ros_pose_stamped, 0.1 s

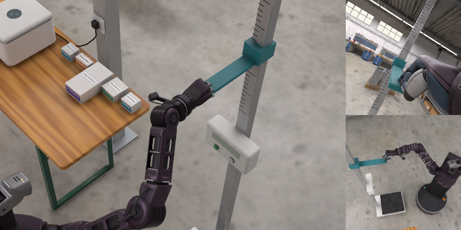R 415 -548 1495, 62 -34 -71, 42 -62 67, 0, tips 18 37 67, 14 40 105, 5 37 63, -8 34 56, -18 32 50. Camera -726 -427 2769, 63 -2 -77, 1 -100 4
pose: {position: {x: 0.4153, y: -0.5483, z: 1.4952}, orientation: {x: 0.864, y: 0.326, z: 0.251, w: 0.290}}
gripper: {position: 0.0000}
thumb: {thumb_x: 0.0178, thumb_y: 0.0371, thumb_z: 0.0673}
index: {index_x: 0.0144, index_y: 0.0403, index_z: 0.1047}
middle: {middle_x: 0.0050, middle_y: 0.0366, middle_z: 0.0626}
ring: {ring_x: -0.0083, ring_y: 0.0337, ring_z: 0.0559}
little: {little_x: -0.0184, little_y: 0.0324, little_z: 0.0504}

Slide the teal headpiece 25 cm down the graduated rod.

pose: {position: {x: 0.4161, y: -0.5487, z: 1.4724}, orientation: {x: 0.864, y: 0.326, z: 0.250, w: 0.290}}
thumb: {thumb_x: 0.0184, thumb_y: 0.0369, thumb_z: 0.0674}
index: {index_x: 0.0152, index_y: 0.0376, index_z: 0.1038}
ring: {ring_x: -0.0084, ring_y: 0.0334, ring_z: 0.0566}
little: {little_x: -0.0183, little_y: 0.0324, little_z: 0.0503}
